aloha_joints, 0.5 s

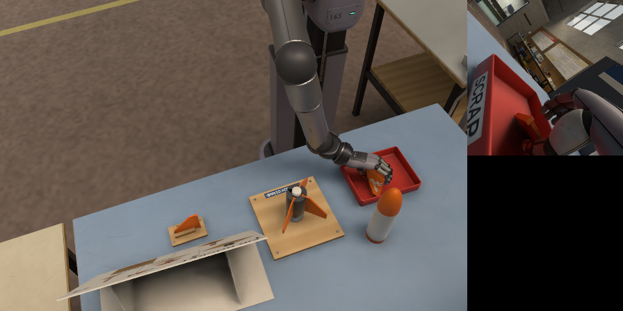R joints 91 10 14 98 -58 57 -18, 444 21 797, 32 39 -86, 44 75 50, 43, tips 13 10 105, 18 66 105, 4 66 105, -11 66 102. Torso joints 835. Base. Camera 994 -426 1780, -60 6 -80, 21 97 -8
[1.595, 0.175, 0.252, 1.708, -1.009, 1.001, -0.322, 0.53, 0.013, 0.010, 0.105, 0.018, 0.066, 0.105, 0.004, 0.066, 0.105, -0.011, 0.066, 0.102, 0.835, 0.000, 0.000, 0.000]

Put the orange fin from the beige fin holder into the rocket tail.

[1.697, 0.245, 0.191, 1.878, -1.043, 1.054, -0.362, 0.53, 0.013, 0.011, 0.105, 0.017, 0.066, 0.105, 0.004, 0.065, 0.106, -0.011, 0.066, 0.102, 0.835, 0.000, 0.000, 0.000]
